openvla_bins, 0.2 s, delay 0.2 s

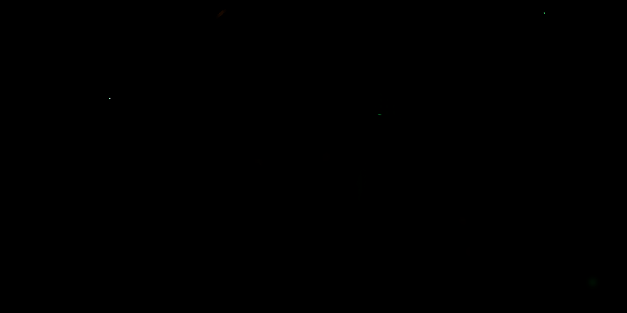R -365 -112 964, -89 44 -13, 42 67 -62, 40. L 337 -31 730, 0 68 73, 94 25 -23, 40. Camera 937, 0 -68 -73

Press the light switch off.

done
